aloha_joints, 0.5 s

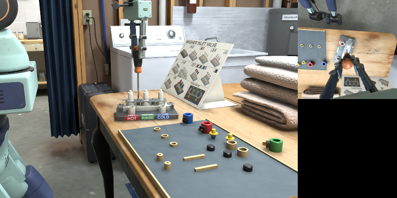R joints -8 35 40 94 154 -60 34, 450 311 1004, 1 1 -100, -36 93 1, 32. Torso joints 374. Camera 160 -765 1112, 28 93 -25, 96 -29 0
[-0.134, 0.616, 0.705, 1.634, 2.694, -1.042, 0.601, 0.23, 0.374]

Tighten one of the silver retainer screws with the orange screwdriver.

[-0.255, 0.575, 0.507, 1.633, 2.837, -1.010, 1.410, 0.00, 0.374]
